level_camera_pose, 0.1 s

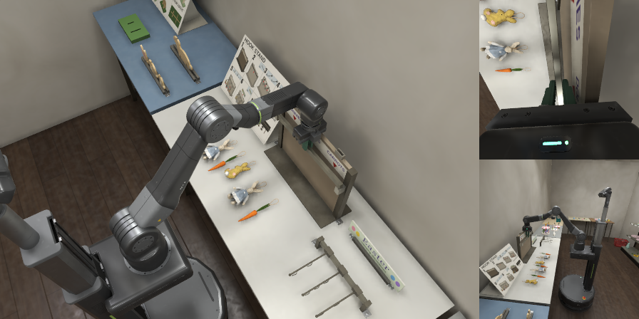R 200 1191 859, 2 100 1, 87 -3 49, 13. Base. Camera 1456, -3 83 56, 100 4 0
R550798465502600501587497549013 B500500500

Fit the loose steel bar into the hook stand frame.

R550799465513599507587485548009
